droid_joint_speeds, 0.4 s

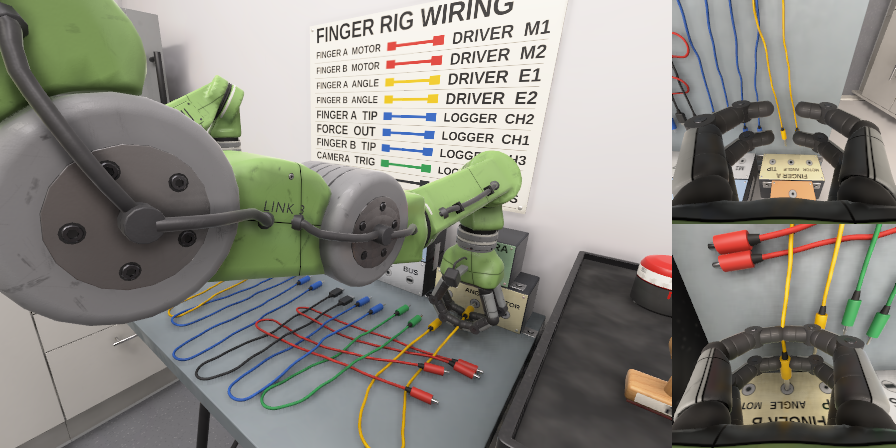R joints 6 20 42 34 141 117 45, 611 -252 19, 1 1 -100, 1 100 1, 0, tips 18 -6 129, 18 5 129, -18 12 128, -18 -10 129. L joints 3 -25 90 49 118 151 25, 473 216 132, 0 0 -100, 0 100 0, 20, tips 18 18 131, 18 -18 131, -18 -18 131, -18 18 131. Torso joints 718. Base. Camera 86 -402 370, 73 61 -32, 65 -76 1

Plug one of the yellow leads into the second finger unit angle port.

[-0.01, 0.16, -0.12, -0.08, 0.03, -0.06, 0.04, 1.00, 0.000, 0.000, 0.000, 0.000, 0.000, 0.000, 0.000, -0.003, 0.000, 0.000, 0.000, 0.000, 0.00, 0.01, -0.01, -0.01, 0.00, 0.00, 0.00, 0.84, 0.000, 0.000, 0.000, 0.000, 0.000, 0.000, 0.000, 0.000, 0.000, 0.000, 0.000, 0.000, 0.000, 0.000, 0.000, 0.000]
